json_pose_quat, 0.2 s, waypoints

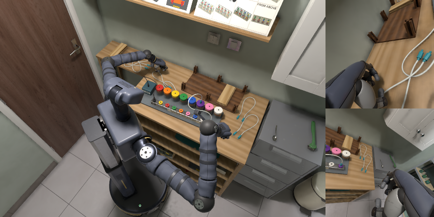R 419 -323 1227, 0 0 -100, 100 0 0, 15, tips 17 26 107, 17 68 108, 6 44 74, -10 40 66, -22 39 60. L 552 500 919, 0 0 -100, -96 28 1, 11, tips 18 -29 106, 18 -65 108, 6 -44 74, -10 -40 67, -22 -39 60. Base. Camera -63 -646 2204, 27 51 -81, 86 -50 -3
{"right": {"position": [0.419, -0.323, 1.227], "rotation": [0.000, 0.706, 0.708, 0.002], "gripper": 0.015, "thumb": [0.017, 0.026, 0.107], "index": [0.017, 0.068, 0.108], "middle": [0.006, 0.044, 0.074], "ring": [-0.010, 0.040, 0.066], "little": [-0.022, 0.039, 0.060]}, "left": {"position": [0.552, 0.500, 0.919], "rotation": [0.000, 0.602, -0.799, -0.003], "gripper": 0.011, "thumb": [0.018, -0.029, 0.106], "index": [0.018, -0.065, 0.108], "middle": [0.006, -0.044, 0.074], "ring": [-0.010, -0.040, 0.067], "little": [-0.022, -0.039, 0.060]}, "base": [0.000, 0.000, 0.000]}

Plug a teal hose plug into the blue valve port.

{"right": {"thumb": [0.017, 0.026, 0.106], "little": [-0.021, 0.039, 0.059]}, "left": {"position": [0.553, 0.502, 0.901], "rotation": [-0.002, 0.603, -0.798, -0.002], "little": [-0.021, -0.039, 0.060]}}
